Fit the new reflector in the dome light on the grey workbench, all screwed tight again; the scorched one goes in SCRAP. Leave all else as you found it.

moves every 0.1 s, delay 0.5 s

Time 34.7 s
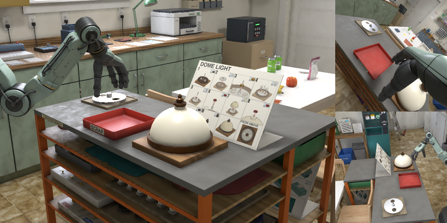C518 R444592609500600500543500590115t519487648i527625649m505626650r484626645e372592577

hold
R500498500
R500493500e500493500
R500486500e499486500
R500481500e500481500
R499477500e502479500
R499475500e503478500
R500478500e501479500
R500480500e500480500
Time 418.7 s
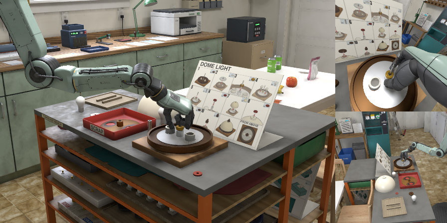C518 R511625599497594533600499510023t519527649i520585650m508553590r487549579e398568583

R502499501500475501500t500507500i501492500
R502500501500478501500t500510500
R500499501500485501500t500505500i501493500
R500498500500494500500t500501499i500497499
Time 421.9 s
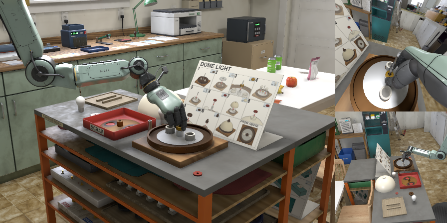C518 R511625599532594515541500409012t519534649i521576650m508554576r487552568e393570595

R500500503501529501500
R501500502501526501500
R501500502501523501500
R500500502500519501500t502509498i501491498
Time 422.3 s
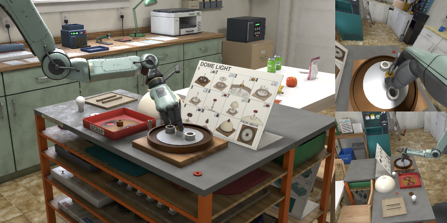C518 R510625599535594498496500400012t519534649i521576650m508554576r487552568e407563603

R500500501500511501500t501502500i500498500
R500499500501504501500t500499500i500501500
hold
Rt500499500i500500499
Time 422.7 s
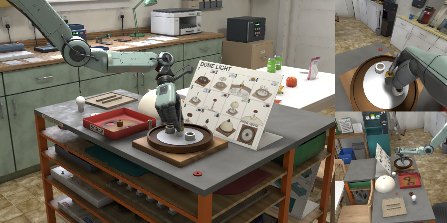C518 R510625599533594486461500408012t519534649i521576650m508554576r487552568e423552609

Ri500501500
Rt501497500i500504500
Rt501493499i499507500m500500502r500498504
Rt501494499m500500507r500499506
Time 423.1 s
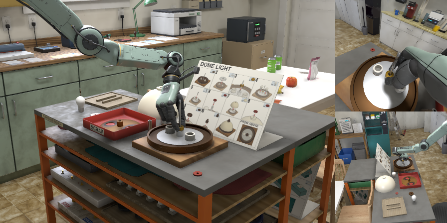C518 R510625599530594482448500415015t519532649i521578651m508554576r487552568e429547611

Rt500498500m499501508r500499506
R500501500500498500500m499500507r500499507
R500501500500490500500m500499506r500499506
R499500499500482500500t500501500m500499505r500498505
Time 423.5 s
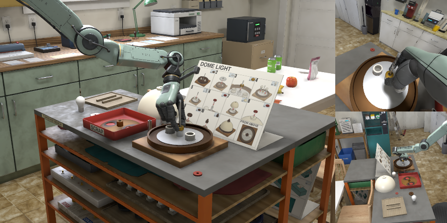C518 R510625599529594482448500415017t519530649i521580650m508554576r487552568e429547611

R498500498500478500500i500499500
R499500498500475500500m500500502
R500500497500471499500
R500500497500470499500m500500501
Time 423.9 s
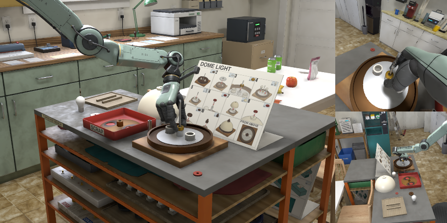C518 R511625599530594483451500413024t520527649i520586650m508553585r487549576e426550610

R500501498500470499500
R500500498500470499500
R500500497500470499500
R501500497500470499500
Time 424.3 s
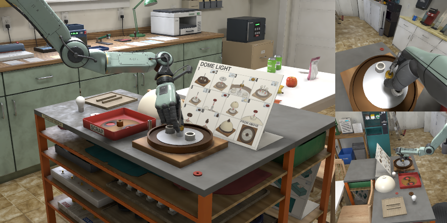C518 R510625599533594497491500400022t520527649i520585650m508552589r487548580e409562604

R502500498500471499500
R502500498501473499500
R502501498501474499500
R502500499501475499500
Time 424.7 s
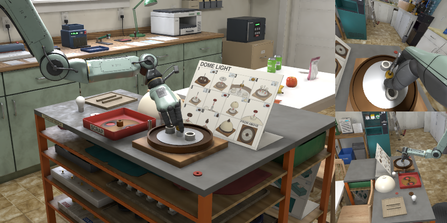C518 R510625599532594511531500405022t520528649i520585650m508552589r487548580e394569596

R502500499501476500500
R502500499500476500500
R502500499501477499500
R502500499501478500500
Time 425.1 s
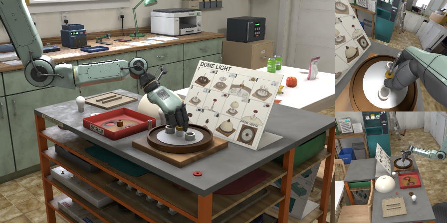C518 R511625598524594523569500427022t520528649i520585650m508552589r487548580e387571591

R502500499501477500500
R502500500501475500500
R503500500500474500500
R503500500500473500500
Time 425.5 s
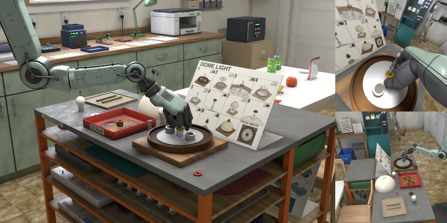C518 R511625598514594530591500458022t520528649i520585650m508552589r487548580e388571588

R502500500501472501500
R502500500501471501500
R503499501501470500500
R503499501500470501500
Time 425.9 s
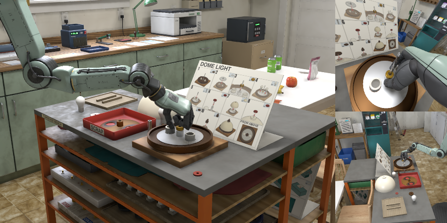C518 R511625599502594534600500494022t520528649i520585650m508552589r487548580e395569584

R502499501500472501500t500504500i500496500
R501500501500475501500t500507500i501492500
R501500501500478501500t500510500i501490500
R501498501500485500500t500505500i501494500
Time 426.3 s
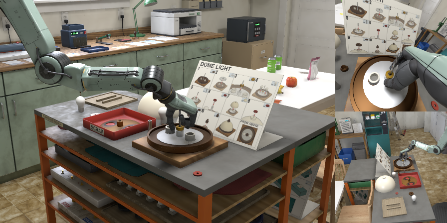C518 R512625599486594531590499543022t520528649i520585650m508552589r487548580e410562579

R500498501500494500500t500501500i500499500
Rt500506498i501494498m500500499r500500499
Rt500511497i501489497m500500496r500500497
R500500500500506500500t501515496i502486496r500500496
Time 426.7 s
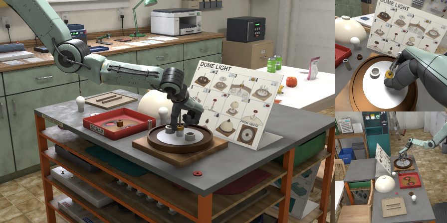C518 R512626599476594523570500572015t520532649i520580650m508552589r487548580e428550575

R500500499500514500500m500500496
R499499498500520500500t502516496i502487496m500500496r500500496
R498499499500524500500m500500496
R498500499500528500500m500500496r500500497
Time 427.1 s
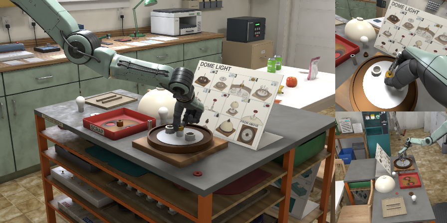C518 R512625599474594521563500578012t520533649i521577650m508552589r487548579e431548575

R498500499500530500500m500500496r500501497
R498500499500529499500
R498500499500529499500m500500497r500501497
R498500499500529500500m500500497r500501497
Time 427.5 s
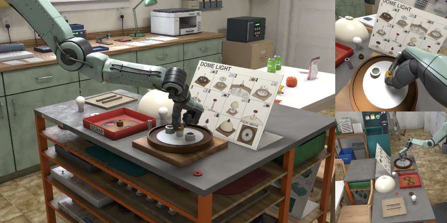C518 R512625599480594528582500557011t519534649i521576650m508553583r487548574e418558577

R498500500500527500500
R498500500500525500500m500501498r500501498
R498500500500524500500
R498499500499524499500r500502499
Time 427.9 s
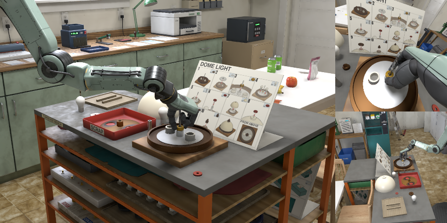C518 R511625599493594533598500520011t519534649i521576650m508553579r487549571e400567582

R498499501499524500500
R498500501500523500500
R498500500500523500500
R498500501500524500500
